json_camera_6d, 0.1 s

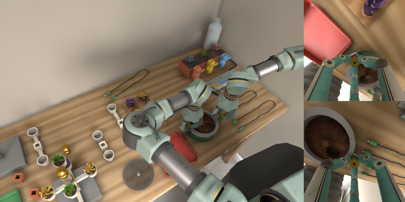R 316 66 1015, -3 59 80, 92 -30 26, 19, tips 0 -18 146, 16 9 147, -15 8 146. L 158 107 975, -4 60 80, -31 -77 56, 19, tips 0 18 146, 15 -9 146, -15 -9 146. Base. Camera 918, 3 -60 -80
{"right": {"position": [0.316, 0.066, 1.015], "rotation": [-0.401, -0.744, 0.535, 0.916, -0.305, 0.262], "gripper": 0.019, "thumb": [0.000, -0.018, 0.146], "index": [0.016, 0.009, 0.147], "middle": [-0.015, 0.008, 0.146]}, "left": {"position": [0.158, 0.107, 0.975], "rotation": [-0.951, 0.226, -0.211, -0.307, -0.769, 0.561], "gripper": 0.019, "thumb": [0.000, 0.018, 0.146], "index": [0.015, -0.009, 0.146], "middle": [-0.015, -0.009, 0.146]}, "base": [0.000, 0.000, 0.000]}

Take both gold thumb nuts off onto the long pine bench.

{"right": {"position": [0.316, 0.065, 1.014], "rotation": [-0.844, -0.447, 0.295, 0.535, -0.668, 0.518], "gripper": 0.004, "thumb": [0.000, -0.006, 0.141], "index": [0.000, -0.002, 0.138], "middle": [0.001, -0.001, 0.137]}, "left": {"position": [0.158, 0.107, 0.975], "rotation": [-0.631, 0.608, -0.483, -0.775, -0.521, 0.357], "gripper": 0.005, "thumb": [0.000, 0.006, 0.140], "index": [0.000, -0.001, 0.138], "middle": [-0.001, 0.003, 0.137]}, "base": [0.000, 0.000, 0.000]}
